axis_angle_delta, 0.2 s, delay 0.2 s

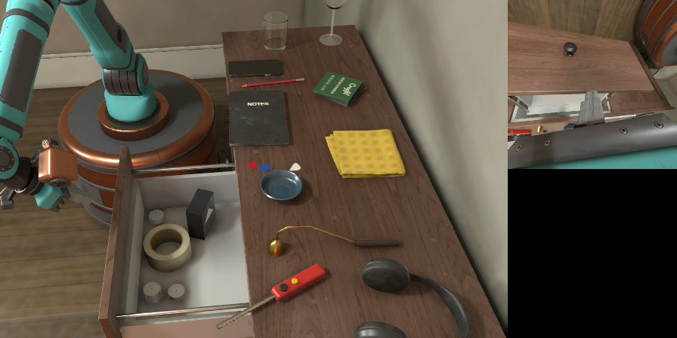R 819 6 240, -26 58 -77, -91 -41 -1, 0. Camera 1617 303 1064, -72 6 -69, 10 100 -1

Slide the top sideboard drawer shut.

position: 0.5 1.2 -7.5; rotation: 0.05 0.06 -1.00 9.2
